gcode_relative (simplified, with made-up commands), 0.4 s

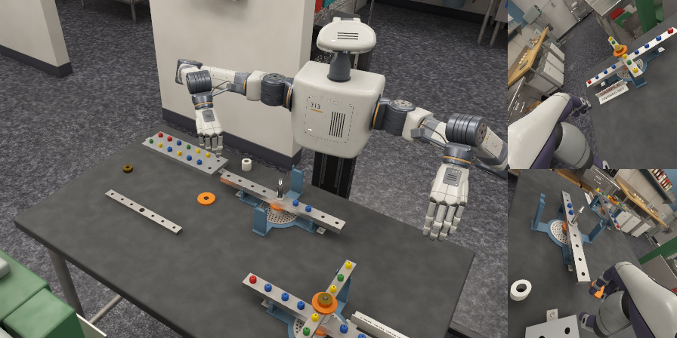R 405 -291 110, 2 2 -100, 72 69 3, 19, tips 15 23 124, 16 70 126, 6 44 74, -10 40 66, -22 40 59. L 557 383 213, 0 0 -100, -100 0 0, 96, tips 15 12 123, 21 -106 124, 4 -106 125, -13 -107 122, -28 -104 102. Base. Camera 1465 308 971, -73 -32 -61, -41 91 2

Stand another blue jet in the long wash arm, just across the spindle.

T1 G91 G1 X-15.6 Y-60.5 Z-52.0 A-0.3 B0.2 C-1.6 S18.7
